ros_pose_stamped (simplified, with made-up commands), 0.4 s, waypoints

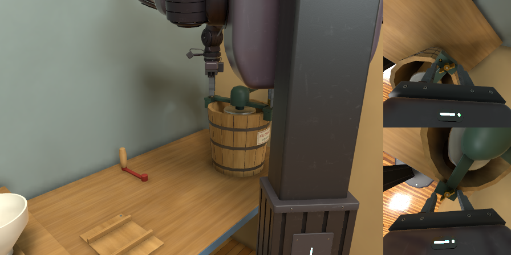R 383 -66 291, 0 0 -100, 99 -13 0, 52. L 559 129 292, 0 0 -100, 99 -15 0, 52. Base. Camera -645 242 573, 94 -2 -34, -3 -100 -2
right_pose: {position: {x: 0.3834, y: -0.0656, z: 0.2915}, orientation: {x: 0.753, y: 0.658, z: 0.000, w: 0.003}}
right_gripper: {position: 0.0517}
left_pose: {position: {x: 0.5592, y: 0.1285, z: 0.2920}, orientation: {x: 0.759, y: 0.651, z: 0.000, w: 0.001}}
left_gripper: {position: 0.0517}
base: {forward: 0.0000, left: 0.0000, turn_left: 0.000}

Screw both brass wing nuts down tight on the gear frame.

right_pose: {position: {x: 0.3838, y: -0.0649, z: 0.2916}, orientation: {x: 0.556, y: 0.831, z: 0.003, w: -0.001}}
right_gripper: {position: 0.0277}
left_pose: {position: {x: 0.5592, y: 0.1283, z: 0.2916}, orientation: {x: 0.566, y: 0.825, z: 0.000, w: 0.001}}
left_gripper: {position: 0.0277}
base: {forward: -0.0001, left: -0.0001, turn_left: 0.000}
